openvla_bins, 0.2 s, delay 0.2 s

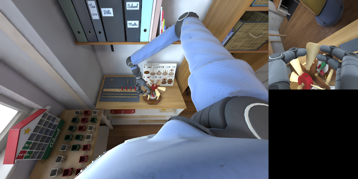R 112 47 918, 37 85 37, -69 -2 73, 32, tips 0 -30 159, 15 28 161, -15 21 161. Base. Head -23 53. Camera 975, 0 -60 -80

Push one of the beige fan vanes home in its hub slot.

132 125 132 128 128 128 30 128 128 128 128 128 128 128 128 128 128 128 128 128 128
